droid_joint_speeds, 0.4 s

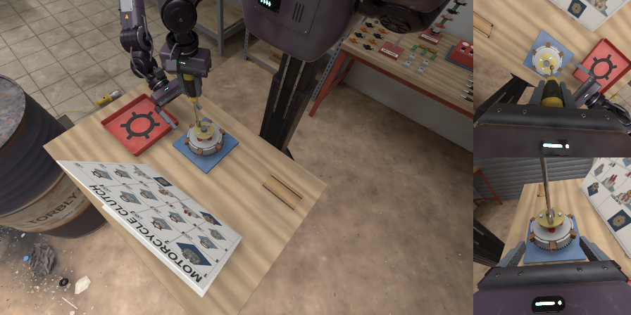R joints 76 73 -127 107 -14 34 -148, 341 -179 937, 0 84 -54, 100 0 0, 110. L joints 133 -14 -119 103 -41 31 -120, 342 -115 1102, 0 0 -100, 49 -87 0, 29. Torso joints 861. Base. Camera 611 255 1539, -38 -28 -88, -65 76 4

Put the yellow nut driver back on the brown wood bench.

[0.00, 0.00, 0.00, 0.00, 0.00, 0.00, 0.00, 0.00, -0.01, 0.03, 0.05, -0.01, -0.08, 0.02, 0.23, 1.00, 0.000, 0.000, 0.000, 0.000]
